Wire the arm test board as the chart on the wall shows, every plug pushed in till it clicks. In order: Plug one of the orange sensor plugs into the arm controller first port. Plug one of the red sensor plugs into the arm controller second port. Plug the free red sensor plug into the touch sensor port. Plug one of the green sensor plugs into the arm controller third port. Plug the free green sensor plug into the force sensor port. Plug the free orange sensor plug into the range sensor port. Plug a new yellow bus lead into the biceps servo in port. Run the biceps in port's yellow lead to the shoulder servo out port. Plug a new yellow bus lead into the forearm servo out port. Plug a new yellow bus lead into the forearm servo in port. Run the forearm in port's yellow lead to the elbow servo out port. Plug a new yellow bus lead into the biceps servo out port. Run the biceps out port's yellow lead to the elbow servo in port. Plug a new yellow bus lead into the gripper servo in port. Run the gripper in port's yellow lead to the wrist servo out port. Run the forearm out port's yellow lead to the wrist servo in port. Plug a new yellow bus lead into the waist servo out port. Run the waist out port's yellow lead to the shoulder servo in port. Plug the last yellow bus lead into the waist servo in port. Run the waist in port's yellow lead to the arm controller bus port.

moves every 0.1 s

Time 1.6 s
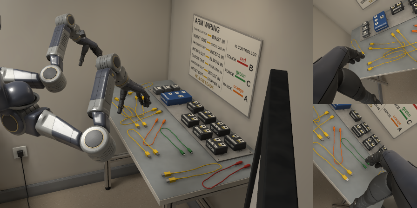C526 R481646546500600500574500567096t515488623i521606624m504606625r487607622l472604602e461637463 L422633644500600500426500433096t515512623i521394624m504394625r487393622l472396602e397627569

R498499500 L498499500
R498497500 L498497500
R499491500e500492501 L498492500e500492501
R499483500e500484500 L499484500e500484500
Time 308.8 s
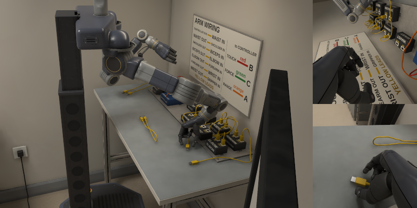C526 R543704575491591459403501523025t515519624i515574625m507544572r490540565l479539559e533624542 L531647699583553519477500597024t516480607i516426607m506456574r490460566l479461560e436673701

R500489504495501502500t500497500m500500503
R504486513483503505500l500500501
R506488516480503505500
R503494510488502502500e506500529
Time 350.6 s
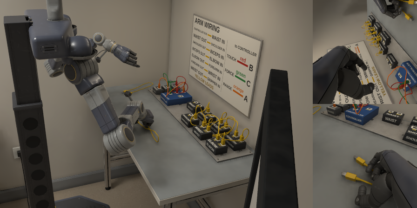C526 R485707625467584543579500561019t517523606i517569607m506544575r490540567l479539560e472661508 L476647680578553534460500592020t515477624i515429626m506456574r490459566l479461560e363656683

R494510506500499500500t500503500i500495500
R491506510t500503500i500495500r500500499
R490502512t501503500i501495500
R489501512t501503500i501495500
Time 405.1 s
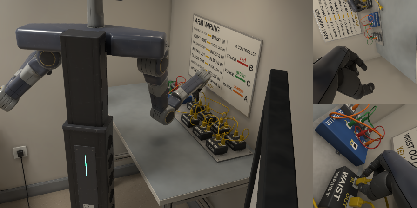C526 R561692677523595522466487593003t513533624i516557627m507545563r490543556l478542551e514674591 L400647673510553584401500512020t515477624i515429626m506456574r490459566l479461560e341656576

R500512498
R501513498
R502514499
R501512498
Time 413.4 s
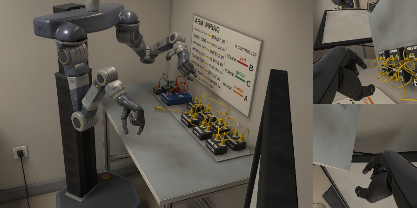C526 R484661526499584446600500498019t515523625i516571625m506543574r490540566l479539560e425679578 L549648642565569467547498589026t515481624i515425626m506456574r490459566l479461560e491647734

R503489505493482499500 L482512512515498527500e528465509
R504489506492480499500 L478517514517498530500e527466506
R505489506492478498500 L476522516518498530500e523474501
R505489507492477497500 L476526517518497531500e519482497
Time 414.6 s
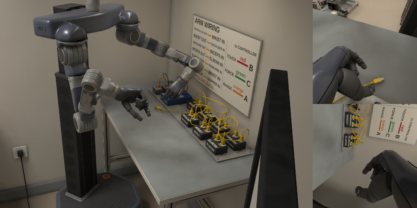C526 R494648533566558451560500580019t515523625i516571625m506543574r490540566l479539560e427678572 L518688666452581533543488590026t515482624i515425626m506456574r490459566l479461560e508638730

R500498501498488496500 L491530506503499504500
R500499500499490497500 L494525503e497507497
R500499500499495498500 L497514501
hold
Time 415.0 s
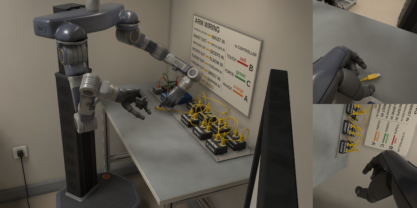C526 R495647534575553460548500588019t515523625i516571625m506543574r490540566l479539560e428677570 L515699668448578535542488590026t515482624i515425626m506456574r490459566l479461560e506642729

R498500500500500500500
hold
hold
hold
L500499500
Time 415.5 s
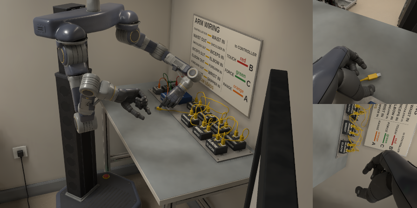C526 R494647534575553460547500588019t515523625i516571625m506543574r490540566l479539560e428677570 L515699668449578535542488590026t515482624i515425626m506456574r490459566l479461560e506642729

hold
hold
hold
L494506501t500494500i500505500
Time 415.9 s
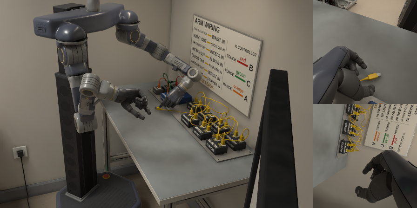C526 R495647534575553460548500588019t515523625i516571625m506543574r490540566l479539560e428677570 L515699668449578535542488590026t515482624i515425626m506456574r490459566l479461560e506641729

L488512501
L489514501t500494500i500506500
R498500500 L494513501t500495500i500506500
L497510501t500496500i500506500
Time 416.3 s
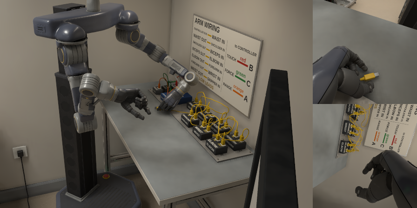C526 R494647534575553460548500588019t515523625i516571625m506543574r490540566l479539560e428677570 L511705669449578535542488590015t515474624i515433626m506456574r490459566l479461560e503644729

L499506501t500496500i500506500
L500503500t500496500i500506500
L500501500500500500500t500496500i500506500
Lt500496500i500506500
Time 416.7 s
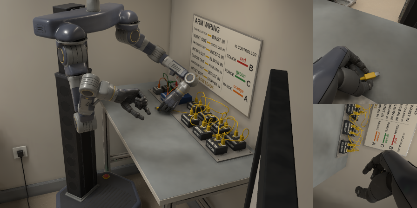C526 R494647534575553460548500588019t515523625i516571625m506543574r490540566l479539560e428677570 L512706669448578535542488590007t515470624i516440626m506456574r490459566l479461560e503645729

Lt500496500i501506500
Lt500495500i501506500
Lt500497499i501504499
Lt500491497i501509496m500500498r500500498l500500499
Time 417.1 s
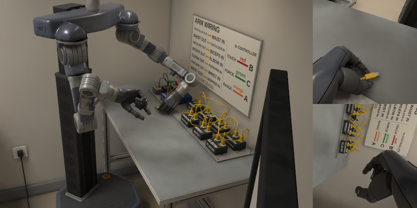C526 R494647534575553460548500588019t515523625i516571625m506543574r490540566l479539560e428677570 L512706669448578535542488590004t515468625i516443626m506456574r490459566l479461560e503645729

Lt501485494i502515493m500500497r500500497l500500497
Lt501488496i502512495m500500497
Lt501493498i501507498m500500497r500500497l501500497
L499496500t501491498i502509497m500500497r500500497l501499498
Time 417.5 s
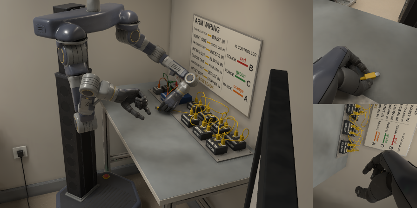C526 R494647534575553460548500588019t515523625i516571625m506543574r490540566l479539560e428677570 L512706669448578535542488590002t515467624i516443626m506456570r490459562l479461556e503645729

L499491500499500499500m500500497l501499498
L500486500497500496500m500500497r500500497l500500498
L501483499495501493500m500500497l500500498
L501481499493501490500t501491497m500500497r500499497l500500498e490492513
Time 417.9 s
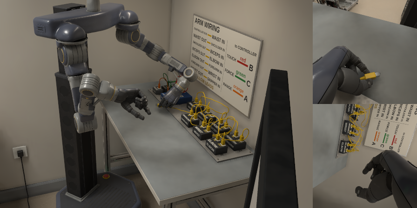C526 R494647534575553460548500588019t515523625i516571625m506543574r490540566l479539560e428677570 L512700668455584531542490590002t515467624i517443626m506456566r490460559l479460553e501643731

L502479499490501488500
L502479499489502486500m500500497r500499498l500499498
L502480499489501486500
L502481500490500487500
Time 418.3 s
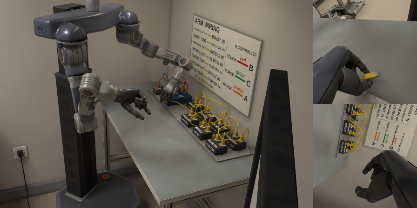C526 R494647534575553460548500588019t515523625i516571625m506543574r490540566l479539560e428677570 L515692667474595516542496591002t515467624i517443626m507456563r490459557l478459551e493641738

L501482500491501488500m500499499r500499499l500499499
L501483499493501490500
L501483500495500494500
L500487500497500497500e495495504
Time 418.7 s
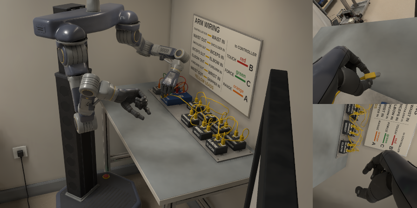C526 R494647534575553460548500588019t515523625i516571625m506543574r490540566l479539560e428677570 L516684667487599506542500591003t515467624i517443626m507455563r490458556l478458551e486641741

L499494500
hold
hold
hold
hold
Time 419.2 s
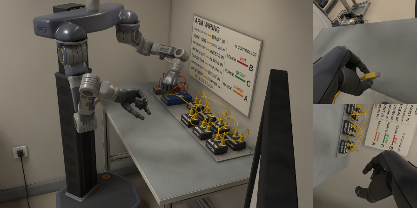C526 R494647534575553460548500588019t515523625i516571625m506543574r490540566l479539560e428677570 L516684667487599506543500590003t515467624i517443626m507455563r490458556l478458551e485640741

L499499500500500499500 B501498505
Lt502491497r499499499 B504494515
R499500499 B507489528
L499500498 B510485540
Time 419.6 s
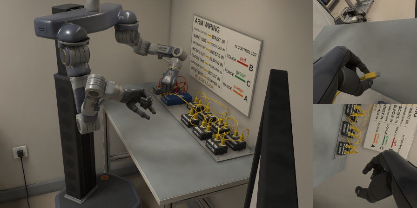C526 R501647535577553464542500591019t515523625i516571625m506543574r490540566l479539560e431677568 L515684669487599505537500593003t516467624i517443626m507455563r490457556l478458551e481640741

B513481550
B515478558
B517476566
B519474571
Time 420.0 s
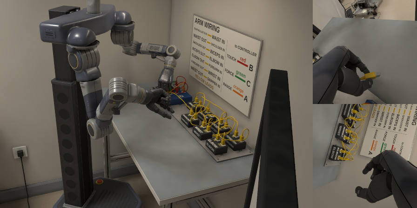C526 R522647539582553479524500597019t515523625i516571625m506543574r490540566l479539560e446677559 L510684673486599503519500598003t516467624i517443626m507455563r490457556l478458551e464640739

B520472574
B520472576
B520472575
B519473572
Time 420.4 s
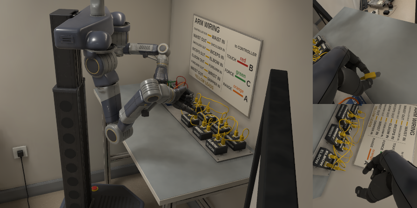C526 R545647549585553499501500600019t515523625i516571625m506543574r490540566l479539560e467677551 L503684677486599500496500600003t516467624i517443626m507455563r490457556l478458551e443640731

B517475567
B516478561
B514481552
B511484542
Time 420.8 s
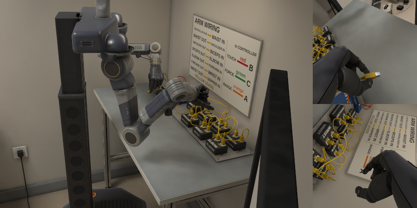C526 R562647561584553514484500599019t515523625i516571625m506543574r490540566l479539560e485677549 L497684679486599497478500598003t516467624i517443626m507455563r490457556l478458551e428640721

B507488531
B504493520
B502497508
hold
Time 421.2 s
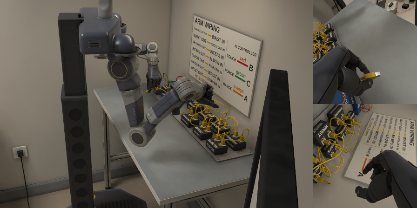C526 R565647565583553518479500598019t515523625i516571625m506543574r490540566l479539560e491677549 L495684680487599497473500596003t516467624i517443626m507455563r490457556l478458551e423640716

hold
hold
hold
hold
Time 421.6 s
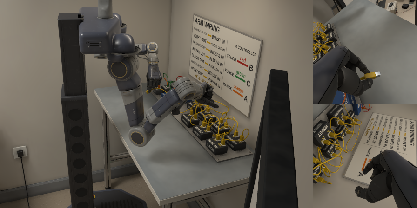C526 R566647565583553518479500598019t515523625i516571625m506543574r490540566l479539560e491677549 L495684680487599497474500596003t516467624i517443626m507455563r490457556l478458551e423640717

hold
L502493500
L507486502t502492498i501511496
L516483504
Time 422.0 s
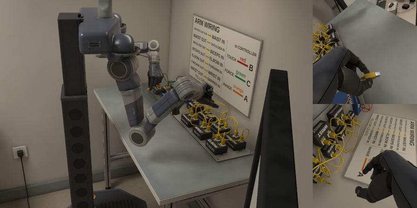C526 R565647565583553518479500598019t515523625i516571625m506543574r490540566l479539560e491677549 L498680681487599497473500596003t516467624i517444626m507455563r490457556l478458551e425639718

L524482506
L534482509
L540483512500498499500e538487514
L535488510502490495500t501490497e518492507
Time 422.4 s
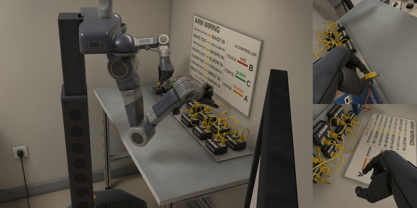C526 R566647565583553518479500598019t515523625i516571625m506543574r490540566l479539560e491677549 L514673685488599496470500596003t517467624i516444625m507455563r490457556l478458551e440635724

L526494508504480490500t501487496i502513495e494502498
L518497505506474487500t501485496i502515494
L513498504508472487500t502483495i503517493
L511500502509472488500t502481494i504520492
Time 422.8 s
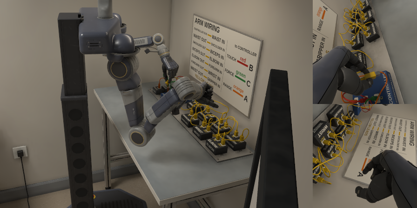C526 R565647565583553518479500598019t515523625i516571625m506543574r490540566l479539560e491677549 L522672688505600505436499577002t517466624i516444625m507455563r490457556l478458551e434637721

L511501501510472489500t502479492i504522490
L512502501512471490500
L511502500513471491500
L511502500513472492500
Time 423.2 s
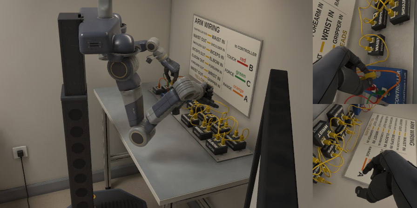C526 R566647565583553518479500598019t515523625i516571625m506543574r490540566l479539560e491677549 L528673689512596527410500543002t517466624i517444626m507455563r490457556l478458551e430642718

L512503500514472494500
L512505500515471496500
L513505501515471497500
L513506502515472499500
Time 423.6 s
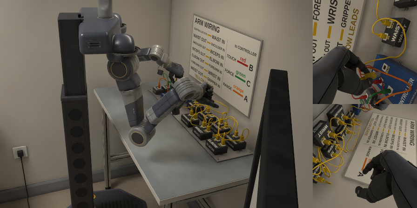C526 R566647565583553518479500598019t515523625i516571625m506543574r490540566l479539560e491677549 L534675691501587549400501501002t517466624i517444626m507455563r490457556l478458551e446652714

L513508502515472501500
L512509501514474503500
L512510502513477503500
L512512503511480503500t501478492i503523490
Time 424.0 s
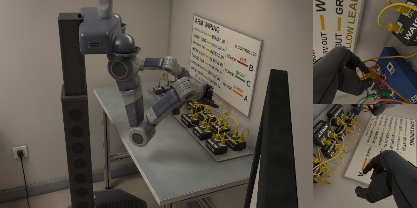C526 R566647565583553518479500598019t515523625i516571625m506543574r490540566l479539560e491677549 L539679692478576561407502464002t517466624i517444626m507455563r490457556l478458551e469656706

L511514503508484503500t500482494i502520492
L510515503504492502500t499488496i501514495
L508515504t500490498i500512496e507499497
L504509503t502490497
